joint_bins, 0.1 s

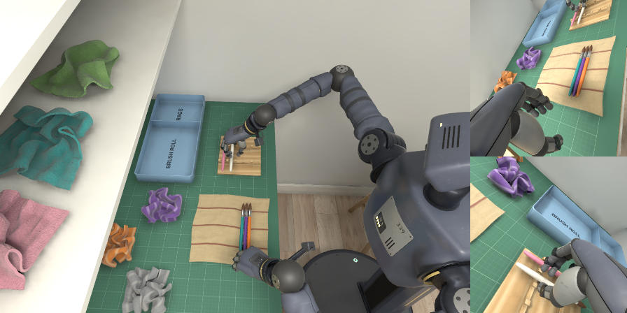R joints 30 91 -39 114 63 -51 43, 480 -456 848, 0 0 -100, 99 -17 0, 17, tips 15 31 124, 24 63 125, 6 63 125, -10 41 66, -21 39 59. L joints 71 34 -66 115 67 -74 21, 480 19 903, 0 0 -100, -58 82 0, 45, tips 15 -17 124, 21 -77 126, 4 -77 125, -12 -78 122, -28 -80 109. Torso joints 588. Base. Camera 581 355 1840, -8 -62 -78, -99 12 0

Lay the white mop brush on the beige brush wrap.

126 129 126 123 131 135 123 44 128 128 128 128 128 128 128 128 128 128 128 128 128 128 128 128 128 128 128 128 128 128 119 128 128 128 128 128 128 128 128 128 128 128 128 128 128 128 128 128 128 128
